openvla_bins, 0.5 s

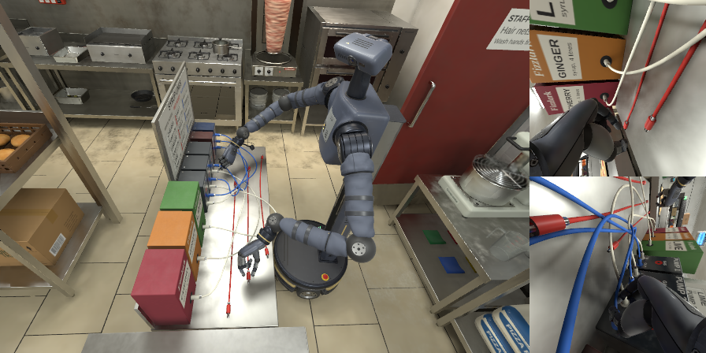R -251 -64 1413, -75 46 48, 6 77 -64, 0, tips 22 43 118, 14 70 127, 7 45 63, -10 43 56, -22 42 51. L -64 371 947, -1 100 -5, 100 1 7, 9, tips 15 -30 125, 15 -64 125, 6 -43 74, -10 -40 66, -21 -39 60. Base. Camera 1002, 6 -71 -70

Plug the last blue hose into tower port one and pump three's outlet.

128 126 128 128 128 128 51 124 112 132 128 128 128 127 126 135 128 126 133 128 126 132 128 128 128 128 128 128 23 128 128 128 128 128 128 128 128 128 128 128 128 128 128 128 128 128 128
